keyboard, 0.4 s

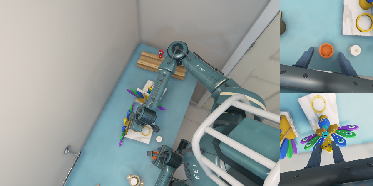R -70 981 241, -33 94 12, -35 0 -94, 27. L 45 1111 83, -31 94 15, 46 1 89, 64. Base. Camera 1163, -4 93 37, 100 4 0

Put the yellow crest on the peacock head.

R> a1 f2 x27
